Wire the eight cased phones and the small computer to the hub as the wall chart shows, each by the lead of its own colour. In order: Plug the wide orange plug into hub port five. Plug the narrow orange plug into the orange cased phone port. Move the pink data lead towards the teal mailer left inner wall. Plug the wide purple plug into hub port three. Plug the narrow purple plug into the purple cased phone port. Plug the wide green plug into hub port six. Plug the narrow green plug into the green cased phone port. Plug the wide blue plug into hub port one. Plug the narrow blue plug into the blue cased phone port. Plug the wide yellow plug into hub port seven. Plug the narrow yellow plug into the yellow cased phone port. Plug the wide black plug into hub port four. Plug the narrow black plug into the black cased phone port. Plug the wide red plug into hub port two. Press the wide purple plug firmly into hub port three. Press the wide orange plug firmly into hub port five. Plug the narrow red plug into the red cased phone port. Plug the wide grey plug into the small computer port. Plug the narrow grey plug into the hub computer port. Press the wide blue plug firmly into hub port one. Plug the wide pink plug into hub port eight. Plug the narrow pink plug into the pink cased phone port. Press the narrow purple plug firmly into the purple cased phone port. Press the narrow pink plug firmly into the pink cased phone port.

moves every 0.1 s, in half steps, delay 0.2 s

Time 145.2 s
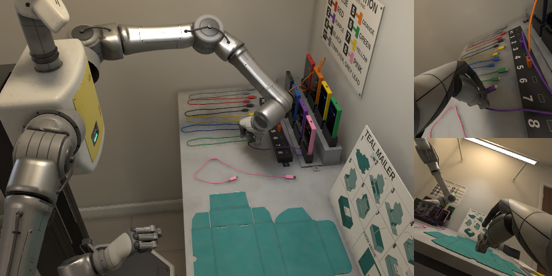C541 R456735413581545538547412502009t517533622i518568624m507547581r489544571e397689322 L532746526505600503554500416000t519455621i520442622m507451568r489454560e492649551

Lt504468480i507530477
Lt504468480
L497492501496496500500t504468480
L496482503487488499500t504468479
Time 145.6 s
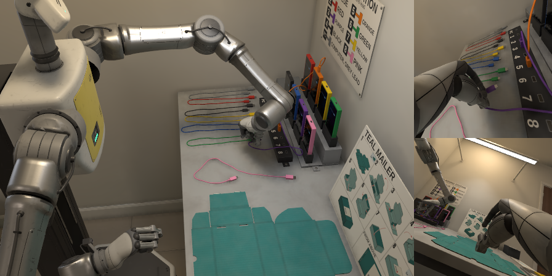C541 R456735413581545538547412502009t517533622i518568624m507547581r489544571e397689322 L532746526505600503554500416000t519455622i520442622m507451568r489454560e492649551

L495470506477478498500t504468479
L493458510466470497500t504468479
L495446511458464496500t504468479
L496440514453460496500t504468479
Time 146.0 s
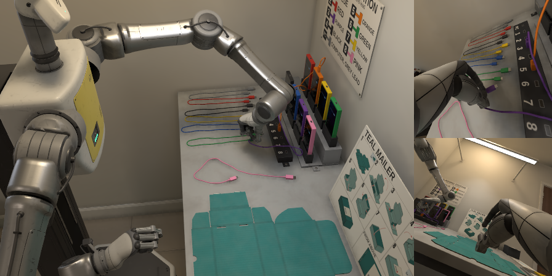C541 R456735413581545538547412502009t517533622i518568624m507547581r489544571e397689322 L531741526507599488565487425000t519455622i520442622m507451568r489454560e489647561

L498438514453460496500t504468479
L500440515454460494500t504468479
L502440514453458491500t504468479
L504440515453458491500t504468479e440502580
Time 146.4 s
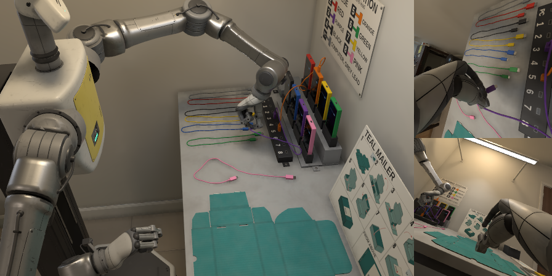C541 R456735413581545538547412502009t517533622i518568624m507547581r489544571e397689322 L532728527518590461582464455000t519455622i520441622m507451568r489454560e479644580

L509442518453460491500t504468479e443504570
L516444518454460490500t504468479
L520446518455458488500t504468479
L525448518455458488500t504468479
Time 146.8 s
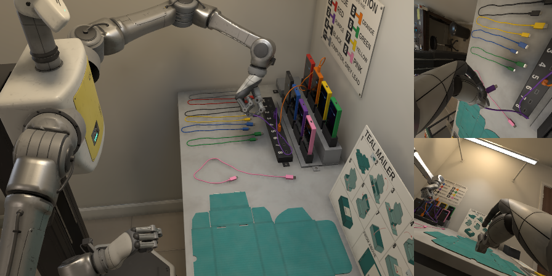C541 R456735413581545538547412503009t517533622i518568624m507547581r489544571e397689322 L535715530538573443587450495000t519455622i520441622m507451568r489454560e467644595

L531450519453458487500t504468479
L537456520456458486500t504468479
L543462518456456486500t504468479
L546468515458456487500t504468479
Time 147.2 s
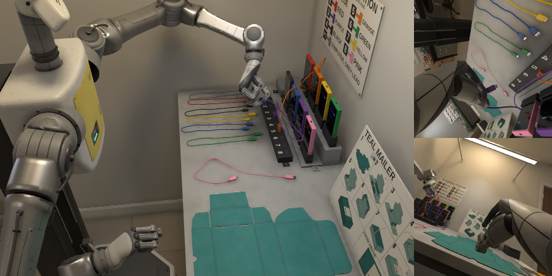C541 R456735414581545538547412503009t517533622i518568624m507547581r489544571e397689322 L543704533562549439577448536000t519455622i520441622m507451568r489454560e455650605

L551474515458456487500t504468479
L555480515458456487500t504468479
L558490514459454488500t504468479
L560498513459452489500t504468479
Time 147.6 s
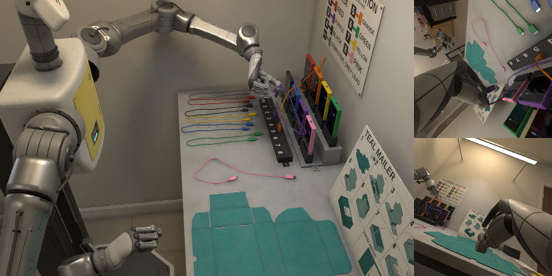C541 R456735414581545538547412503009t517533622i518568624m507547581r489544571e397689322 L554697537583527451556459572000t519455622i520441622m507451568r489454560e448660608

L559506510460452492500t504468479
L558514507459452494500t504468479
L554520503460454497500t504468479
L546526501465460499500t504468479
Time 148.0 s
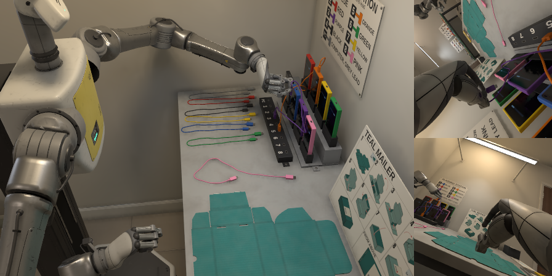C541 R456735414581545538547412503009t517533622i518568624m507547581r489544571e397689322 L568697540596512475527482595000t519455622i520441622m507451568r489454560e446678604

L533526500471466502500t504468479
L522522501477474502500t504468479
L511520501487482500500t504468479
L504518500t504468479
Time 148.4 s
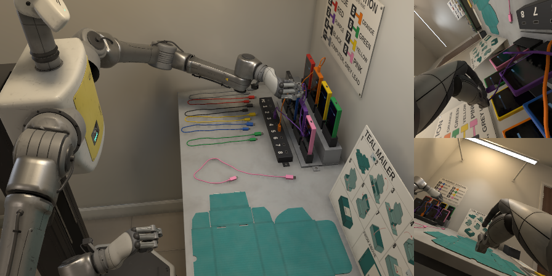C541 R456735414581545538547412503009t517533622i518568624m507547581r489544571e397689322 L576702542599510495505502600000t519455622i520441622m507451568r489454560e446692597

L499512497t504468479
L498504499t504468479
Lt504468479
Lt504468479
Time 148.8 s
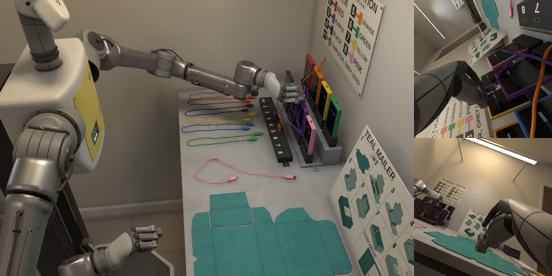C541 R456735414581545538547412503009t517533622i518568624m507547581r489544571e397689322 L577705542600510500499506600000t519455622i520441622m507451568r489454560e445699593

Lt504468479
Lt504468479
L497500501t504468479
L499502502t504468479
L503506504502500501500t504468479
L501508503t504468479
L499508502t504468479
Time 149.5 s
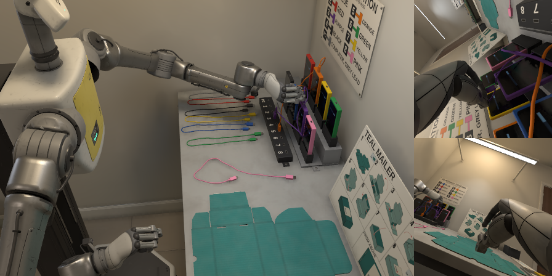C541 R456735414581545538547412502009t517533622i518568624m507547581r489544571e397689322 L577706542600510500499506600000t519455622i520441622m507451568r489454560e445699592

Lt504467479
Lt504467479
Lt505467479i508531476
Lt505467478
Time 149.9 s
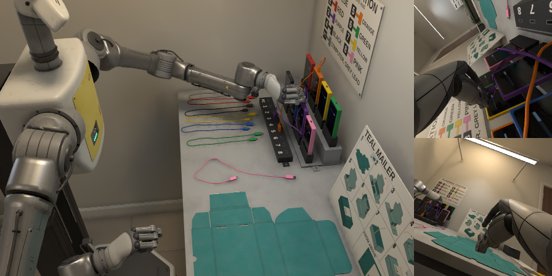C541 R456735413581545538547412502009t517533622i518568624m507547581r489544571e397689322 L578707542599510500499505600000t519455622i519441623m507451568r489454560e446699592

Lt505467478
Lt505467478i508532475
Lt505467478
Lt505467478
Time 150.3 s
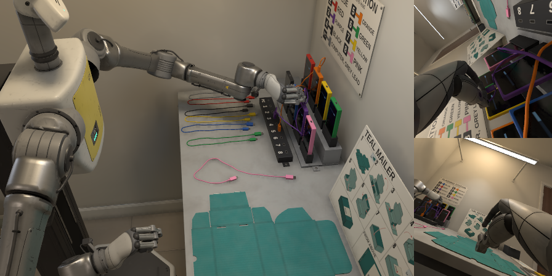C541 R456735413581545538547412502009t517533622i518568624m507547581r489544571e397689322 L578707542599510500499505600000t519455622i519441623m507451568r489454560e446699592

Lt505467478
Lt505467478
Lt505467478
Lt505467478
Lt505467478
L498506499t505467478
L497510501498498499500t505467478
L497514501t505467478
L497518501t505467478
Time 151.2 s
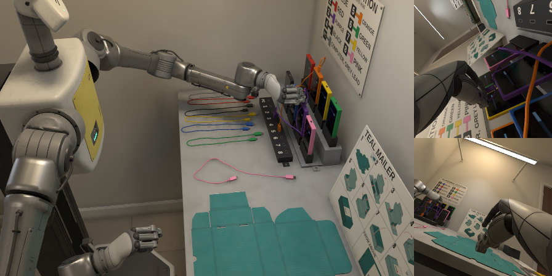C541 R456735413581545538547412502009t517533622i518568624m507547581r489544571e397689322 L578707542600510500499505600000t519455622i519441623m507451568r489454560e445700591

L500522500500500500500t505467478
L500524500t505467478
L499524502t505467478
L501522503t505467478
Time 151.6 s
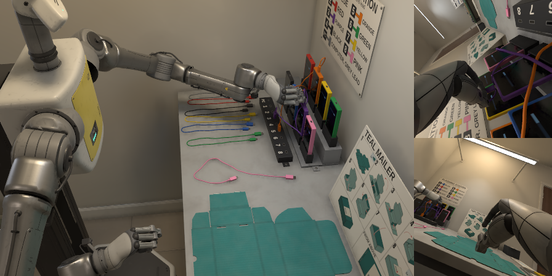C541 R456735413581545538547412502009t517533622i518568624m507547581r489544571e397689322 L577707542600509501499506600000t519455622i519441623m507451568r489454560e445701590

Lt505467478
Lt505467478
Lt505468479
R499488502503500499500 L499512502t504472482i507528479m500500501r500500501
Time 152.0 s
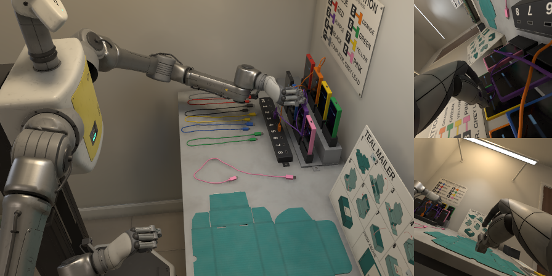C541 R456735413581545538547412502009t517533622i518568624m507547581r489544571e397689322 L577708542600509501499506600000t519455622i519441623m507451568r489454560e445702590

R499470502504500497500 L497504501t501488492i503514491m500501505r500502505
R497480501 L497500501t499506499i500496499m500502510r500500507
R495508502497500501500 Lt498512500i499491500m500501507r500502509
R495522502 Lt498513501i498489502r500502507
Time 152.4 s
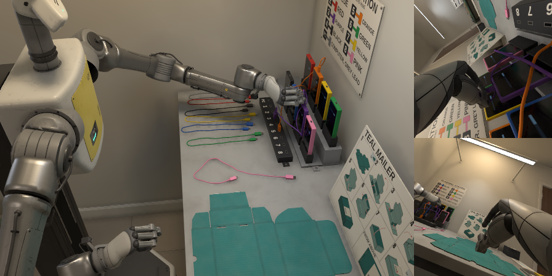C541 R456732413581543539547412501009t517533622i518568624m507547581r489544571e397688321 L577708542600509501499506600000t519455622i519441623m507452569r489454562e445702590

Lt498512501i498491502m500500502r500502504
Lt499504501i499497501m500501503
Lt500499500i500501500m500500503
R498500499 L489496499m500500502
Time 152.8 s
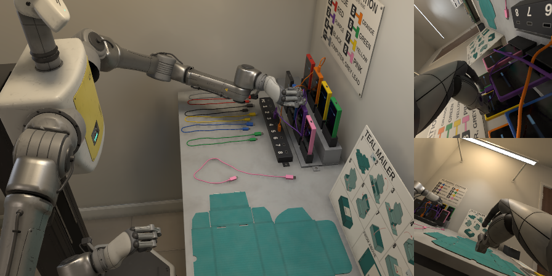C541 R456734414581544538547412502009t517533622i518568624m507547581r489544571e397689322 L577709542600510501499506600011t516469622i518430624m507453577r489457571e445702591

L478496501m500499502
L464496501506504496500
L454498503517512492500
L453502507530520488500
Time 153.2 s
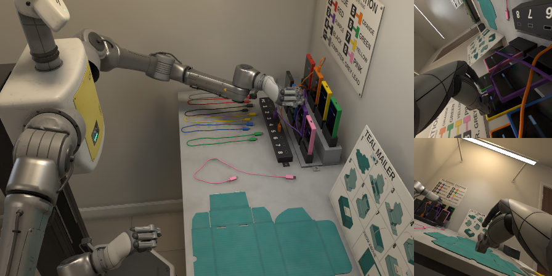C541 R456734414581544538547412502009t517533622i518568624m507547581r489544571e397689322 L574708542600509501499505600009t517467622i518432624m507453580r489457571e441702593

L456510508543528485500
L460516510550532483500
L462518511551534484500
L462520511552536487500
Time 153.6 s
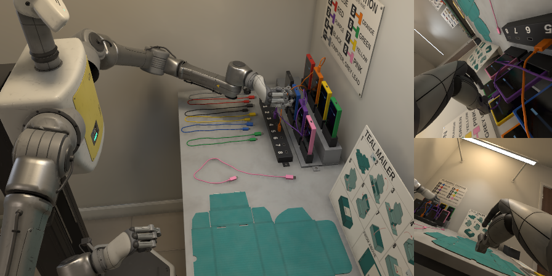C541 R455734414581544538547412502009t517533622i518568624m507547581r489544571e397689322 L565709543599501486514480597009t517467622i518432624m507453580r489457571e437694601

L464520512553536490500
L465522513553536491500
L465522513554536494500
L468520512554536497500
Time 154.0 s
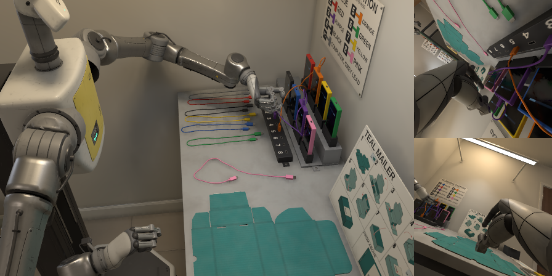C541 R456734414581544538547412502009t517533622i518568624m507547581r489544571e397689322 L557714544593502463532444577009t517467622i518432624m507453580r489457571e438682607

L469520510554536499500
L472522509555536499500
L472522509557534500500
L474520508556534502500e541428493
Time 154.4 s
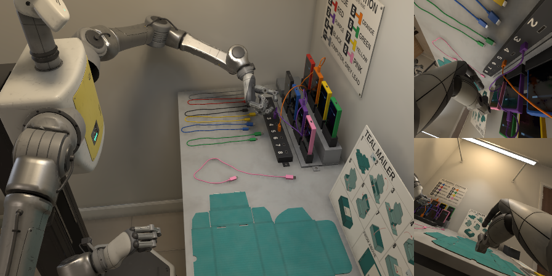C541 R456734414581544538547412502009t517533622i518568624m507547581r489544571e397689322 L550720545581517444545420540009t517467622i518432624m507453580r489457571e443668610

L475522506556532504500
L478524505556532504500
L480524504556532504500
L483526503558530503500
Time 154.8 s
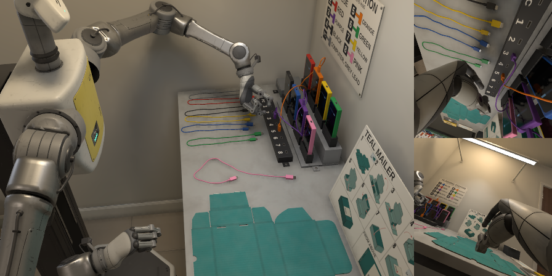C541 R456734414581544538547412502009t517533622i518568624m507547581r489544571e397689322 L544726547566541438549413494009t517467622i518432624m507453580r489457571e450655608

L484526501560528504500
L483528499560528504500
L483530499560528504500
L484532497559526501500
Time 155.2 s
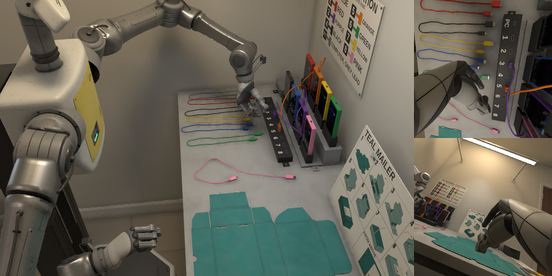C541 R456734414581544538547412502009t517533622i518568624m507547581r489544571e397689322 L540733548552567447544426450009t517467622i518432624m507453580r489457571e460646601

L486534498560524499500
L484536497561522497500
L485538495562522496500
L485536495556522493500
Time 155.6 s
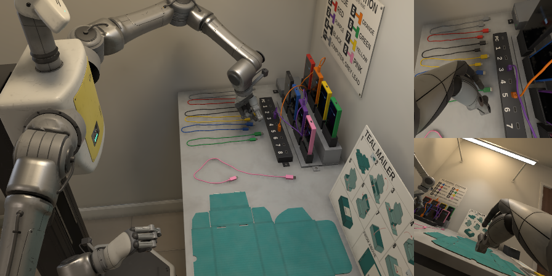C541 R456734414581544538547412502009t517533622i518568624m507547581r489544571e397689322 L537741549544585471531455417009t517467622i518432624m507453580r489457571e471644590

L486534493551520491500
L487528494542516491500
L490520493530512492500
L493512497519508493500e520514461
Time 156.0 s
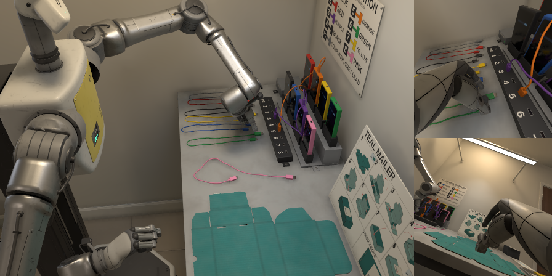C541 R456734413581544538547412502009t517533622i518568624m507547581r489544571e397689322 L534749550547588497516489402009t517467622i518432624m507453580r489457571e481647577

L496506498508502497500
hold
hold
L501500503
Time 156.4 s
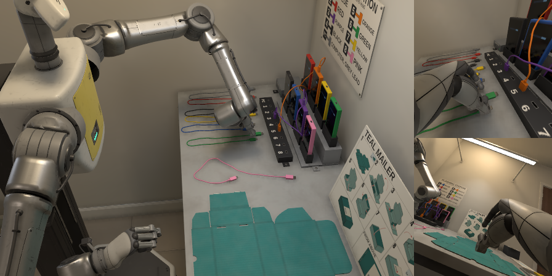C541 R456734413581544538547412502009t517533622i518568624m507547581r489544571e397688322 L534751549550586505511500401009t517467622i518432624m507453580r489457571e483648573

L517510506500496500500
L534522507500492500500
L529528505
L513526501
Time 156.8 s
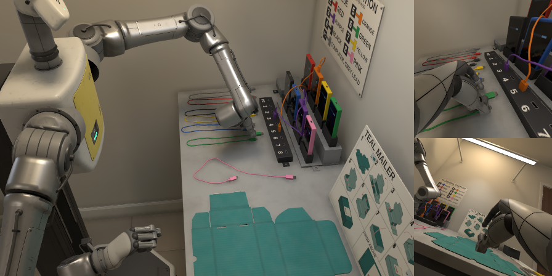C541 R455734413581544538547412502009t517533622i518568624m507547581r489544571e397688322 L536753550550587507513500401009t517467622i518432624m507453580r489457571e484651571

L501522503
L496520503
L496516500
L497516501t500500501
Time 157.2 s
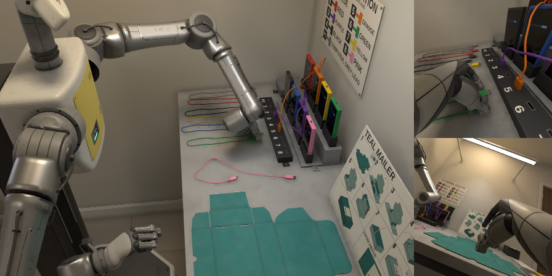C541 R456734413581544538547412502009t517533622i518568624m507547581r489544571e397688322 L540757551549587508515500401008t517467622i518432623m507453580r489457571e485654569

Lt500498500i500503499m500500499
Lt500493499i501508498m500500497r500500497
Lt501486496i502514494m500500496
Lt502476491i504522487r500500497
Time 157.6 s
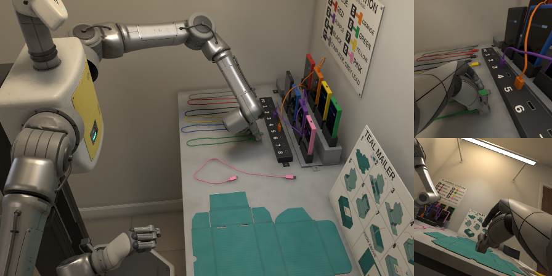C541 R455734413581544538547412502009t517533622i518568624m507547581r489544571e397688322 L540758550550586507515500401006t517466620i519434622m507453580r489457571e485655569

Lt503469486i506527481m500500497r500500497
Lt503469487i506527482m500500497r500500497
L495510506t503469487m500500497r500500497
L497498507t503469487m500500497r500499497
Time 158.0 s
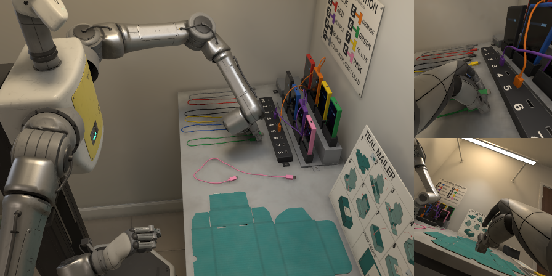C541 R455734413581544538547412502009t517533622i518568624m507547581r489544571e397688322 L540758550550586507515499401003t518464619i520437621m507453576r489457567e485655569

L497480507t503469486i506527481m500500497r500499497
L498446504t503469485i506528480m500500497r500499497
L496420500t502474488i505525483m500500497r500499497
L496440500t502479491i504521487m500500497
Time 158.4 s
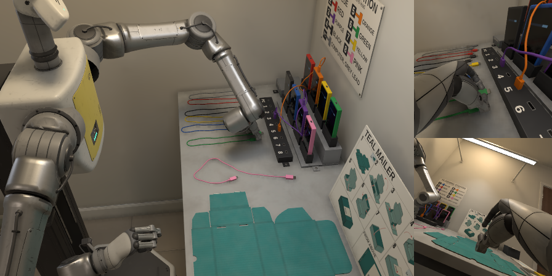C541 R456734414581544538547412502009t517533622i518568624m507547581r489544571e397688322 L540755551549587507515500401002t518462621i519436622m507453572r489456563e484651571

Lt502479491m500499497r500499498
L500498500t502476489i504523485r500498499
Lt501481492i503519488m500499498
Lt501486495i502515492m500499498r500498499
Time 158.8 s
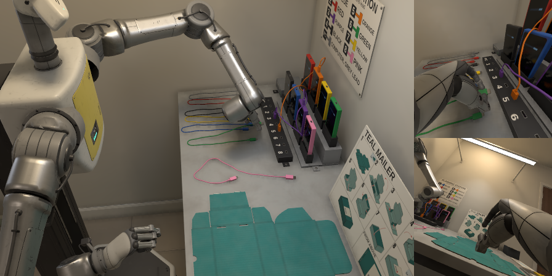C541 R455734413581544538547412502009t517533622i518568624m507547581r489544571e397688322 L539746551549587507515500401002t518462621i520436622m507452568r489455560e484646572

Lt501488496i502513493m500499499
L495496502496496500500t501488496m500500501
L491496500487488499500t501488496r500501501
L489494499477478498500t501488495
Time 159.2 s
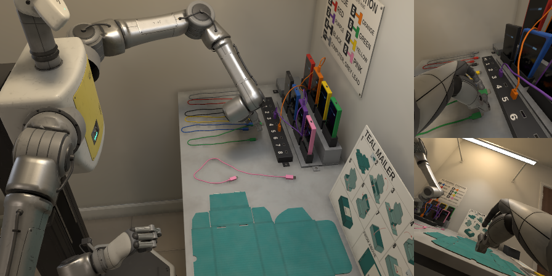C541 R456734413581544538547412502009t517533622i518568624m507547581r489544571e397688322 L539746550549587507515500401003t518463621i520436622m507451566r489452559e484646573

L486490498468470498500t501488495
L485486495459464498500t501486494i502514492
L486484491455462497500t501486495
L492482489453460496500t502482493i503517490
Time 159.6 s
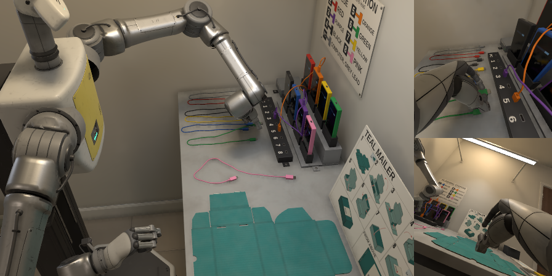C541 R456734413581544538547412502009t517533622i518568624m507547581r489544571e397688322 L538745550550587501529485405003t518463621i520436622m507451567r489453560e481646577

L495482487453460498500t502479492i503520488
L500482487453460496500t503475489i505523485
L502484486453462496500t503472487i506526483
L505484485453462496500t504469484i507528480
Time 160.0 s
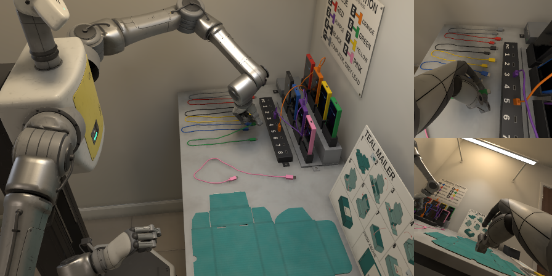C541 R456734413581544538547412502009t517533622i518568624m507547581r489544571e397688322 L536741546554583487555453431003t518463621i519436622m507451567r489453560e473647588

L509484486453460496500t504469484
L511486485454460494500t504467483i507530478
L513490486454462494500t504468484
L515492487452462495500t504468484
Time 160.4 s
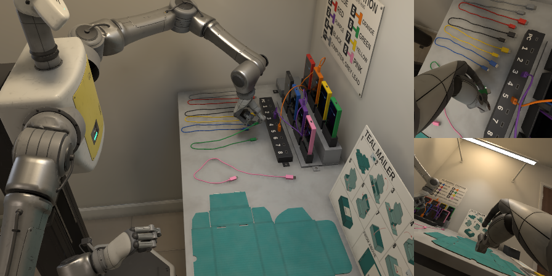C541 R456734414581544538547412502009t517533622i518568624m507547581r489544571e397688322 L538738543561577478568436463002t518462621i519436622m507451567r489453560e468650594

L517492488452460495500t504468483i507531478
L518494489454460494500t504468483e471532520
L520496490454460494500t504468483
L519500491453460496500t504468484
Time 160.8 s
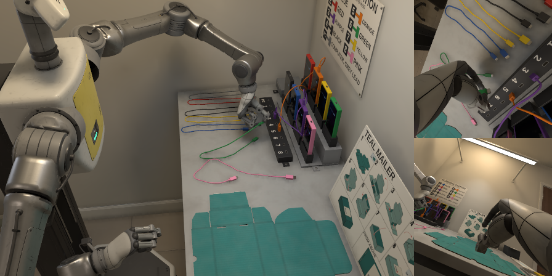C541 R456734414581544538547412502009t517533622i518568624m507547581r489544571e397688322 L543735539571565474569429512002t518462621i519436622m507451567r489453560e460658600

L521502492453460496500t504468484
L520504494454460494500t504469484
L520506494454458494500t504469483
L522510495455458497500t504469483
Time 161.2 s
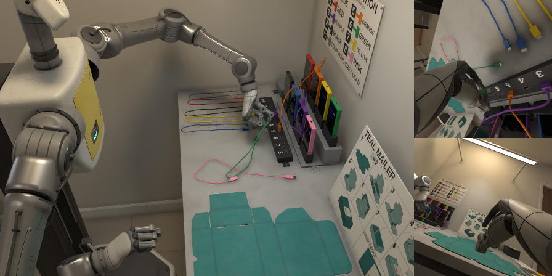C541 R456734414581544538547412502009t517533622i518568624m507547581r489544571e397688322 L547735538579556476560437549002t518461621i519436623m507451567r489453560e455665602

L522512495455458497500t504469483
L521514497455458497500t504469483
L519516498457458498500t504469483
L518518495456458499500t504469483
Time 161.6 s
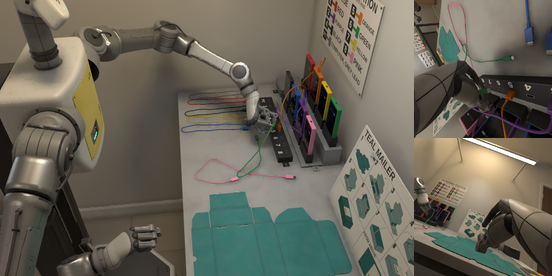C541 R456734414581544538547412502009t517533622i518568624m507547581r489544571e397688322 L553737537587548486536460585002t518461621i519436623m507451567r489453560e447681602

L518518495456458499500t504469483
L515518496459460498500t504469483
L512516497462462500500t504469483
L510514498470468499500t504469483
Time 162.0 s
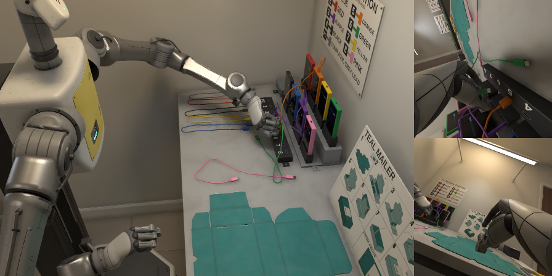C541 R456734414581544538547412502009t517533622i518568624m507547581r489544571e397688322 L558740537589546498508490599002t518461621i519436623m507451567r489453560e441696597

L506510501478476499500t504469483
L502512501487486500500t504469483
L500512500t503471485i506530479
L498510499498498499500t502475489i505526484m500499499r500499499
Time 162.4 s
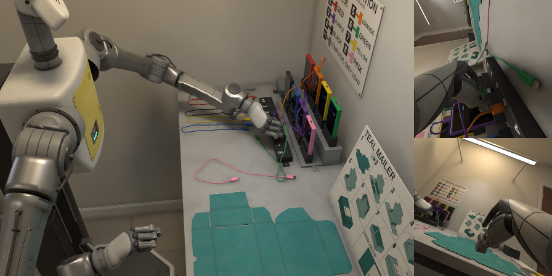C541 R456734414581544538547412502009t517533622i518568624m507547581r489544571e397688322 L560743537588547507487510599002t518461621i519436623m507451567r489453560e436706592

Lt502481492i504522488m500499498r500499498
Lt502482492i504521488m500500499r500499499
L500500500t502482492i504520488
Lt502481492i504521488r500500501
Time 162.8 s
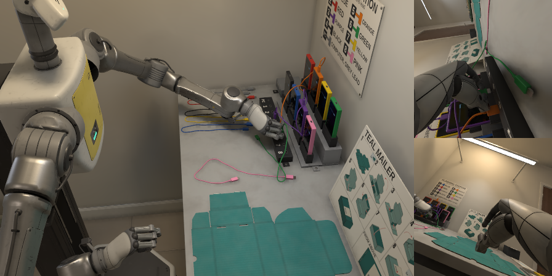C541 R455734413581544538547412502009t517533622i518568624m507547581r489544571e397688322 L560745537588547507486512598002t518462621i519436623m507450566r489453559e436707591

Lt502478490i505523486m500500501
Lt502476489i505525484r500501501
Lt503473486i506528481
Lt504470484i507530478
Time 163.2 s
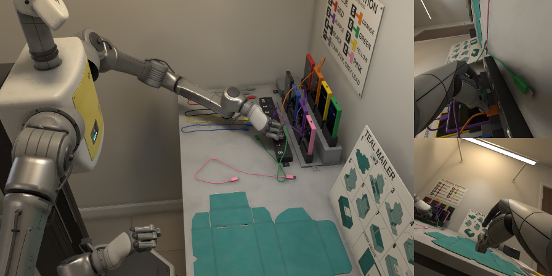C541 R456734414581544538547412502009t517533622i518568624m507547581r489544571e397688322 L560745537588547507486511598002t518462621i519436623m507451567r489453560e436708590

Lt504468483i507531477
Lt503471486i506529480
Lt502476489i505525484r500499499
Lt501481492i504521488m500500499r500499498
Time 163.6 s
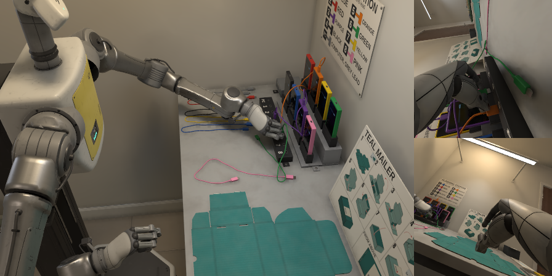C541 R456734414581544538547412502009t517533622i518568624m507547581r489544571e397688322 L560745537588547507486511598002t518462621i519436623m507451567r489453560e436708590

Lt501487495i502516492
L502502501504500502500t501487495r500501500
L504506502508500502500t501486495m500500501r500500501
L505508503508498502500t501484494i503517491
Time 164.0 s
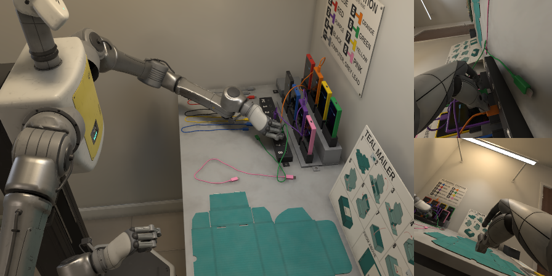C541 R456734413581544538547412502009t517533622i518568624m507547581r489544571e397688322 L560745537588547507486511598002t518462621i519436623m507451566r489453559e436708590

L505510503t502480492i505520488r500500501
L503508504502500501500t502477490i505523486
L503506504t503474488i506526483
Lt503471485i507529480
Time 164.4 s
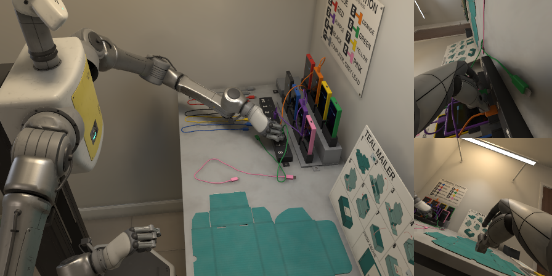C541 R455734413581544538547412502009t517533622i518568624m507547581r489544571e397688322 L560746537587548511484506599003t518462621i519436623m507451567r489453560e438705592

Lt504468483i508531477
Lt504468483
Lt504468483
Lt503468483
